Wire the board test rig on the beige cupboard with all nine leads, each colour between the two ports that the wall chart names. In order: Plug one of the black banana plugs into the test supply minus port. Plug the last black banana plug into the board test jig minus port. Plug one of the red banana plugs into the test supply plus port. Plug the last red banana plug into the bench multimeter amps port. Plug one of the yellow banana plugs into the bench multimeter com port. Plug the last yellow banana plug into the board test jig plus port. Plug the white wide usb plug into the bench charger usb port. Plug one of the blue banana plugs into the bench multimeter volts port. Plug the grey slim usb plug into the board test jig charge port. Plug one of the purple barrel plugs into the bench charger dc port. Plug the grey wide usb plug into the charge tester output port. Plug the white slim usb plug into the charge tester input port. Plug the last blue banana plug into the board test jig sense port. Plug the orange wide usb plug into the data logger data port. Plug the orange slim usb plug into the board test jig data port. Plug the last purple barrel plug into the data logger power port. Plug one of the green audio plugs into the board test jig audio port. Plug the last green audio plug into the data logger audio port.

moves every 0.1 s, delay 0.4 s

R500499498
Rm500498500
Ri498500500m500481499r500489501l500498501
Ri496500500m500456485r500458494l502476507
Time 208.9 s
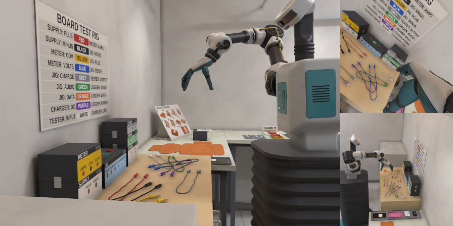C504 R530495566500600500400500503096t515488623i521606624m504606625r487607622l472604602e623434603

Ri495500500m502444462r502436467l506446496
Rm502458456r503448447l507438468
Ri498500500m502481468r502475456l504462454
Rr501496479l502488462
Rm500499494l500500484
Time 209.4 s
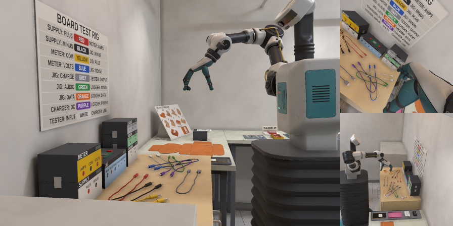C504 R530495566500600500400500503087t515488623i518605624m504573618r487578620l473590608e623434603

Rt500501500i500499500m500500495r500501495l501500494
R500496499t500511501i499489501
R500492499t500514501i500488501
R500491499t500514499i500485495
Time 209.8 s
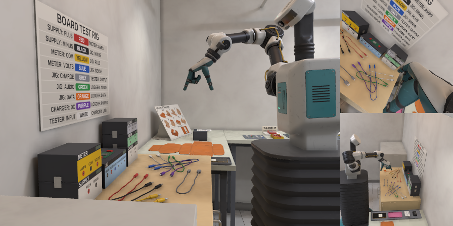C504 R531495566500600500400500503072t515488623i516605624m506543578r490539571l478539563e623434603

Rt500511493i500487488
R499497498t500513485i500486483
Rt501511485i501489488
Rt501511489i501490494
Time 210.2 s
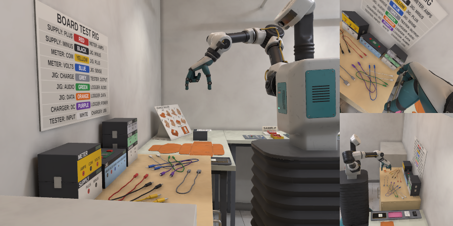C504 R531494566500600500400500503054t515499624i515594625m506543574r490540567l479539559e624434603

Rt501511495i501490499
Ri501495500
R500498498t501510499i501495500
R500498497t500501500i500498499
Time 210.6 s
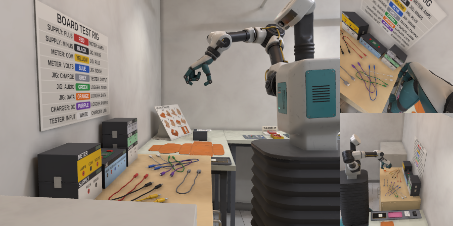C504 R530493566500600500400500503030t516515610i516576608m506543574r490540566l479539559e624433602

Rt500503498i501491496m500500498r500501498l500501499
Rt500499500i500497500m500500501r500500499l500500501
Rt501502500m500500501l500500501
Rt500502500i500499501m500500501l500500501
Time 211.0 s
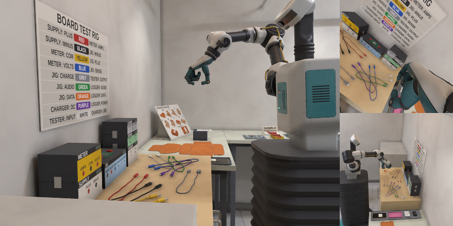C504 R530493566500600500400500503015t517526607i517568608m506543574r490540566l479539559e624433602

R500498499i500500501
R500493499t500505498i501494498m500500498r500500499l500500499e501498503
R500486498t501500500i500501500m500501500r500500501l501500500e501490502
R500478498e502481501
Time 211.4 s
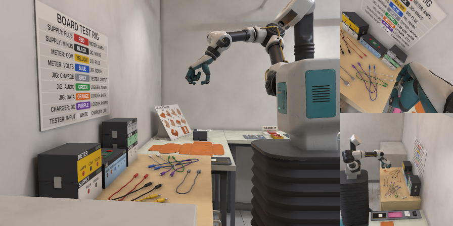C504 R530493566500600500400500503012t517527606i518564608m506543574r490540566l479539560e624433602

R500472498t500498501r500500501e502476500
R500470499m500500501e502475500
R500473499e501476501
R500476499e500477503
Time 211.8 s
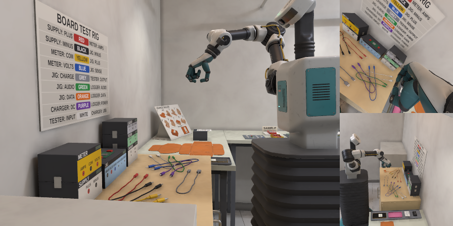C504 R530490566500600500400500503008t518530605i518562607m506543573r490540566l479539559e625431602

R499476499e500477503
R499475498e500476502
R499476498e499477502
R499477498e499478503
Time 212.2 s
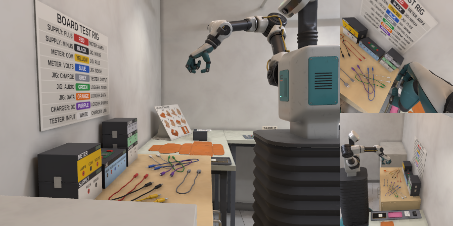C504 R531479566500600500400500503010t518529606i518565607m506544574r490540566l479539560e625421600

R499477499e499478503
R499476499e499478503
R499478498e499479504
R499485498e497483505
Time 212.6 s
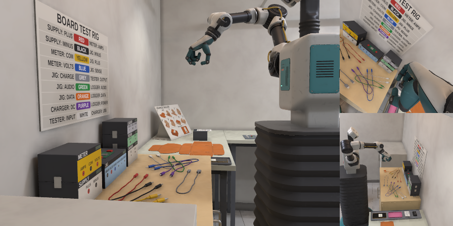C504 R531471566500600500400500503010t517529606i518565607m506544574r490540566l479539560e625411600

R499493498
hold
hold
hold
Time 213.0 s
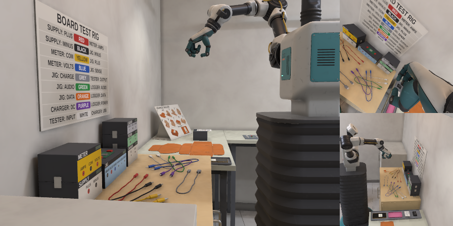C504 R531462566500600500400500503010t517529606i518565607m506544574r490540566l479539560e625402599

hold
hold
B500501504
B500505516
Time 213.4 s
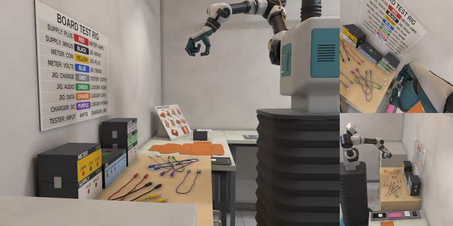C504 R530462566500600500400500503010t517529606i518565607m506544574r490540566l479539560e624399600

B500510532
B500515547
B501518559
B501521568
B500523574
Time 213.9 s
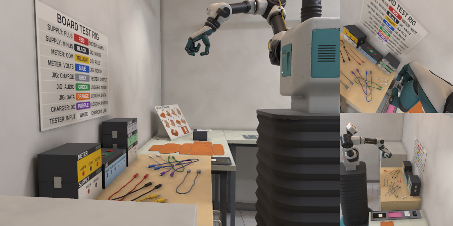C504 R530462564500600500400500502010t517529606i518565607m506544574r490540566l479539560e623399599

B500524576
B500522572
B500520566
B500517557
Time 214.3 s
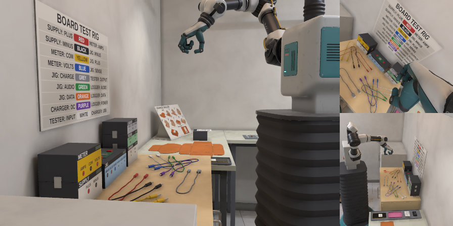C504 R520462542500600500401500486010t517529606i518565607m506544574r490540566l479539560e607398591

B500513544
B500509529
B500504514
B501503510
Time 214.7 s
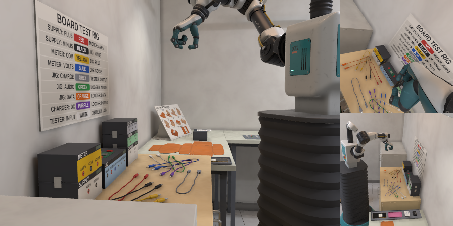C504 R513462511500600500406500466010t517529606i518565607m506544574r490540566l479539560e588399578

B504506521
B506511537
B508514552
B509518563
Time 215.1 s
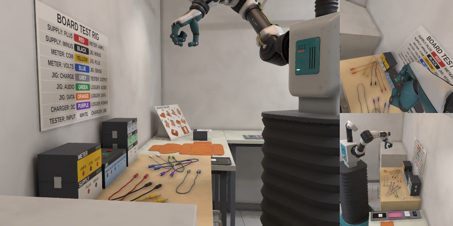C504 R513462497500600500410500457010t517529606i518565607m506544574r490540566l479539560e581399571

B511520571
B511521574
B511521574
B510520569
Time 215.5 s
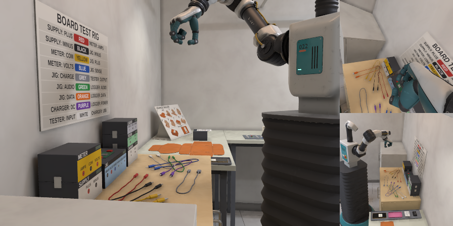C504 R512462484500600499414500449010t517529606i518565607m506544574r490540566l479539560e573398562

B509517562
B507514550
B505510535
B503505518
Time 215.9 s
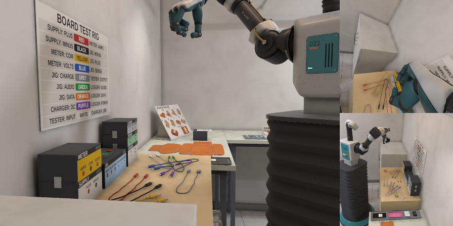C504 R513462450500600500427500432010t517529606i518565607m506544574r490540566l479539560e557399541

hold
hold
hold
hold
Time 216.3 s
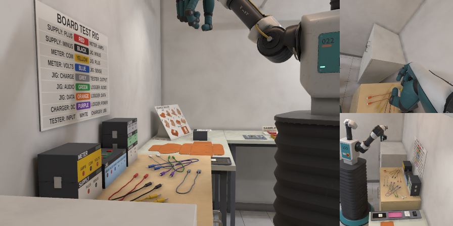C504 R519462427500600500437500422010t517529606i518565607m506544574r490540566l479539560e548399524

hold
hold
hold
hold
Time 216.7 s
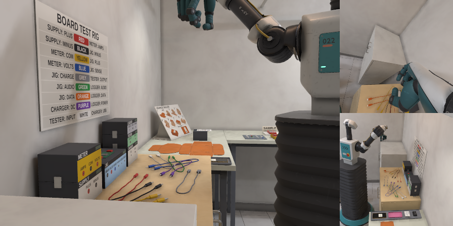C504 R519462427500600499438500421010t517529606i518565607m506544574r490540566l479539560e547399523

hold
hold
hold
hold
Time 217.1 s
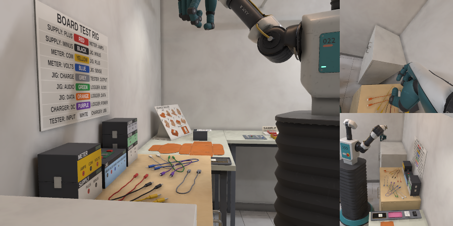C504 R519462426500600500438500421010t517529606i518565607m506544574r490540566l479539560e547399523

hold
R502500497499501499500
R502501496498502497500
R503502495497503495500
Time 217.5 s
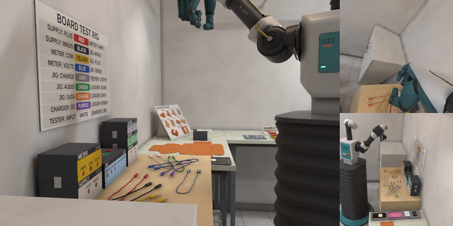C504 R519462427500600500438500421010t517529606i518565607m506544574r490540566l479539560e547399523

R504502493495503493500
R506502492494504492500
R507503490493505490500
R507504489493507489500
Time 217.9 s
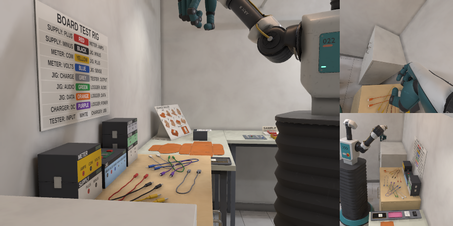C504 R519462426502600499437500422010t517529606i518565607m506544574r490540566l479539560e547399523

R508504488492508487500
R509504487491509485500
R509504486490510482500
R509504486489511480500
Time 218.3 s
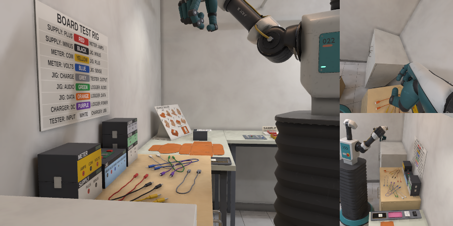C504 R521463424511599491433501425010t517529606i518565607m506544574r490540566l479539560e544402523

R509503485489512478500
R510502485489513477500
R509501484489514475500
R509500484489515473500
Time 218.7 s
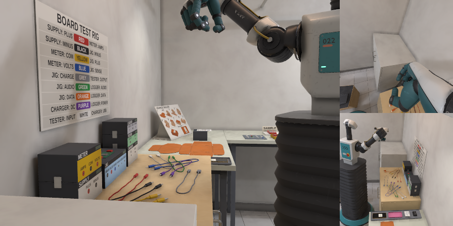C504 R525465419528593478426507433010t517529606i518565607m506544574r490540566l479539560e539406524

R508500484489516470500
R506499484489517468500
R504499485490518466500
R502499485490519463500
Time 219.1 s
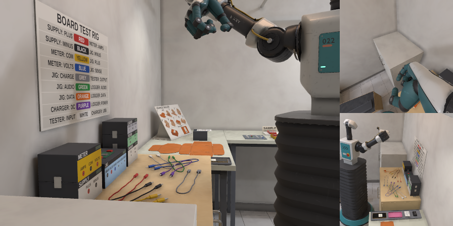C504 R529466413549577459420521444010t517529606i518565607m506544574r490540566l479539560e532413525

R501498486491519461500
R498498488491519459500
R495499489492519458500
R492500490492519455500
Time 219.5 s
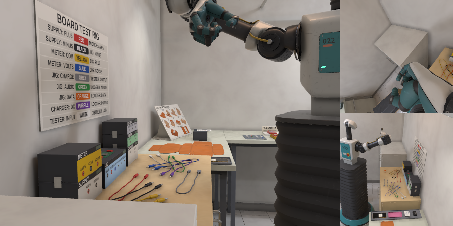C504 R531465407563546438423547457010t517529606i518565607m506544574r490540566l479539560e525424526

R490502492494519454500
R488504494494519451500
R486507495495519450500
R484510497495519448500
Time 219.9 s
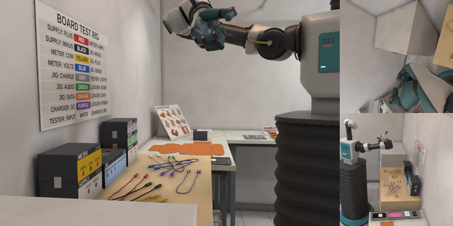C504 R530463402558505419447578466010t517529606i518565607m506544574r490540566l479539560e520438528

R483514499495518447500
R483517500495517445500
R483520502495516444500
R483524503495516443500
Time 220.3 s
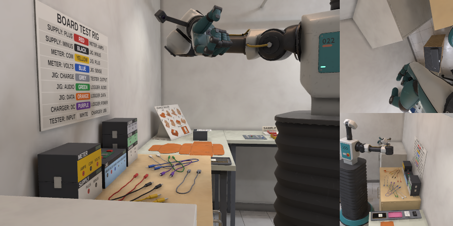C504 R524463400528470409494594467010t517529606i518565607m506544574r490540566l479539560e517454529

R484528505495516442500
R486531507494515441500
R488533508493514441500
R489534508492514441500
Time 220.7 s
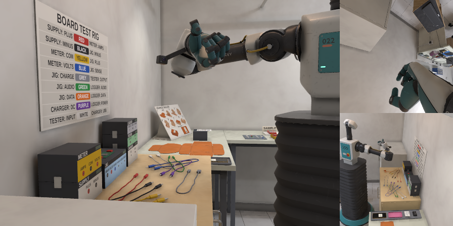C504 R516469400481461410548576457010t517529606i518565607m506544574r490540566l479539560e519472531

R490534508491515442500e527543502
R490533508490515443500
R489535509488516441500
R488538510486517439500
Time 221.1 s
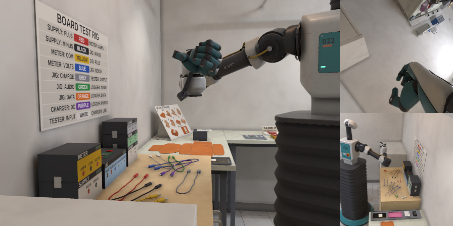C504 R508482404441486420577521440010t517529606i518565607m506544574r490540566l479539560e526490534

R489533510485517445500e532535496
R490531509485518447500e531531495
R491531509484518449500
R493532508482518449500
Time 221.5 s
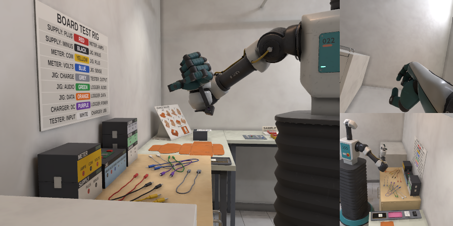C504 R503496409431526432556459428010t517529606i518565607m506544574r490540566l479539560e537505534

R494532508481519451500
R496531508481519453500
R497531508481519455500
R498532508480521456500
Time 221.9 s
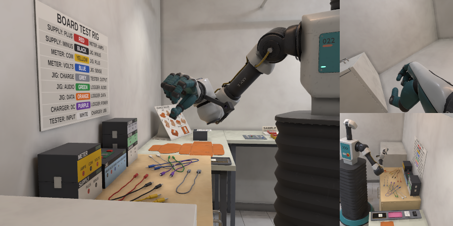C504 R500510414447557437498425434010t517529606i518565607m506544574r490540566l479539560e549517533

R497533509481524458500
R496533512485527461500
R495529515491527469500
R495524517498525478500
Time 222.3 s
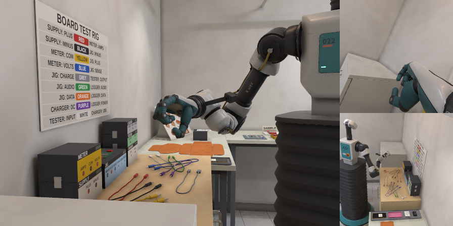C504 R499522417471567431437433461010t517529606i518565607m506544574r490540566l479539560e562527529

R495519518503522485500
R497514519506520489500
R498511520508519491500
R501509520509517492500
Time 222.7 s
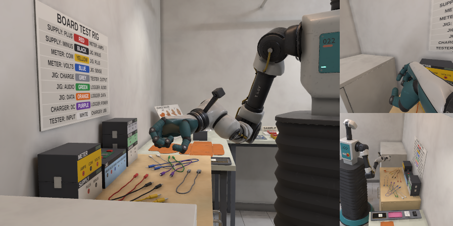C504 R497535422481563425405469499010t517529606i518565607m506544574r490540566l479539560e574535521

R502508519508516493500
R504507518507515493500
R506507517507515493500
R507505516506514493500
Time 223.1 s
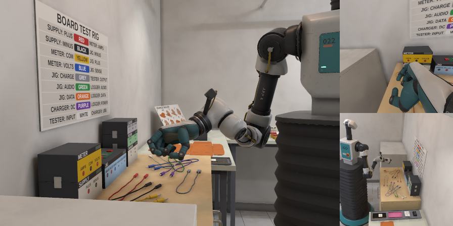C504 R495542430473571435404485524010t517529606i518565607m506544574r490540566l479539560e580539514

R508505515506513493500
R509504514505511493500
R510503513505510494500
R510503511504510494500
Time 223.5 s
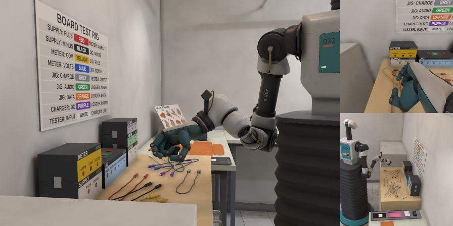C504 R496545438468579448410491542010t517529606i518565607m506544574r490540566l479539560e584541508

R509502510504509495500
R508502508503508495500
R508501507503506496500
R507501505502505496500
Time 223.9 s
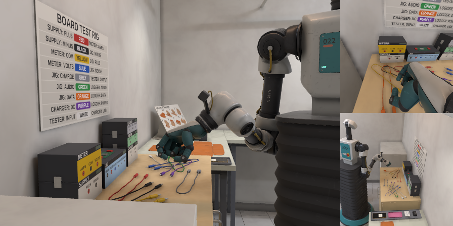C504 R500548444468585458417496555010t517529606i518565607m506544574r490540566l479539560e587543503

R506500504501504497500
R504499502501503498500
R503499501501502499500
hold
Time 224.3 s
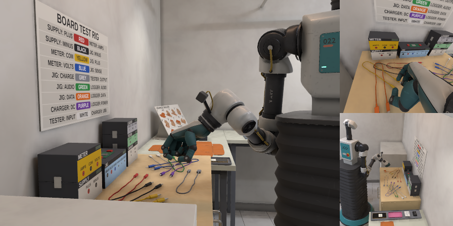C504 R503549448469588465423499564010t517529606i518565607m506544574r490540566l479539560e589543499

hold
hold
B498498498
B491494493
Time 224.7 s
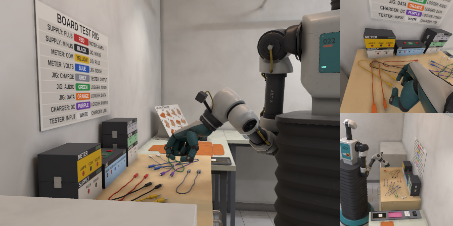C504 R504549450470590467426500567010t517529606i518565607m506544574r490540566l479539560e589543498

B482488487
B474482481
B467478476
B464477474
B464476474
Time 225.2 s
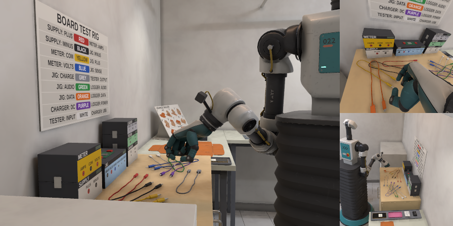C504 R504549452470590468426500568010t517529606i518565607m506544574r490540566l479539560e590543499

B468478476
B473482480
B480487485
B489493492
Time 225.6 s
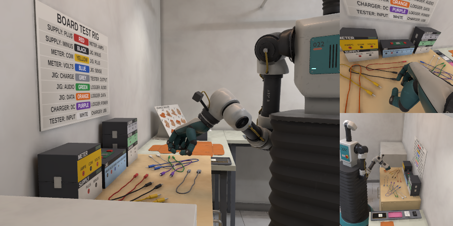C504 R506549475468590470431500572010t517529606i518565607m506544574r490540566l479539560e594543517

hold
hold
hold
hold
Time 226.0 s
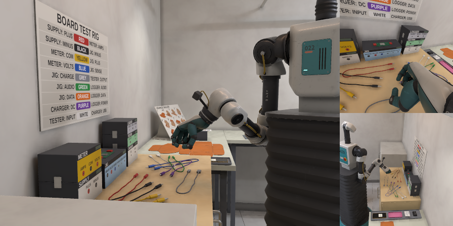C504 R508549496466590471435500576010t517529606i518565607m506544574r490540566l479539560e598544531

hold
hold
hold
hold
